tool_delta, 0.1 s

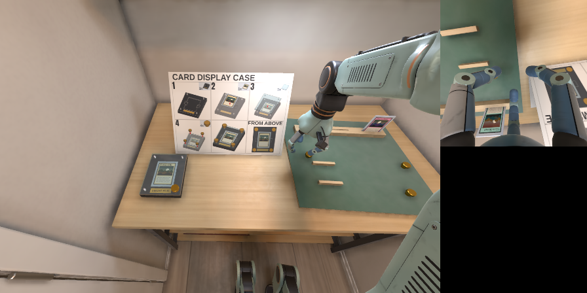R 281 473 372, -1 100 -2, -76 1 65, 50, tips 0 -33 147, 28 16 147, -28 17 146. Base. Camera 571, 0 79 62, 100 0 0

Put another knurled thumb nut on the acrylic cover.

R457474518500498482499t500500500i500500500m501501500
